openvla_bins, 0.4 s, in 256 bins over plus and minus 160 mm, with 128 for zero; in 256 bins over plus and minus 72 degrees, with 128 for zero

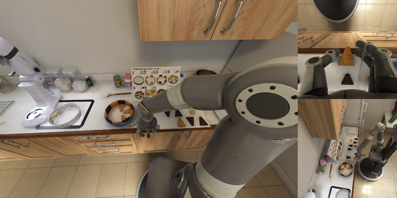R -6 223 699, 1 66 75, -100 0 0, 45, tips 0 -35 176, 30 33 178, 0 33 178, -30 124 157. Base. Head 11 47. Camera 694, 0 -68 -73

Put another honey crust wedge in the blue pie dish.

128 128 128 128 128 128 33 128 139 128 128 118 128 128 117 128 128 128 128 128 128 128 128 128
